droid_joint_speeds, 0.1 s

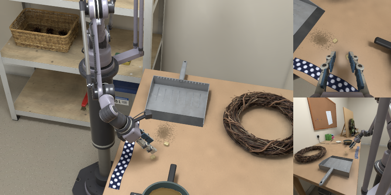R joints 24 37 150 38 92 87, 450 -37 53, 21 58 -79, 94 -35 0, 40. Camera 1286 -641 1231, -60 42 -68, 55 83 3

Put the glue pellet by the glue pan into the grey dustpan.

[0.01, 0.10, -0.05, 0.04, 0.00, 0.04, 0.63]
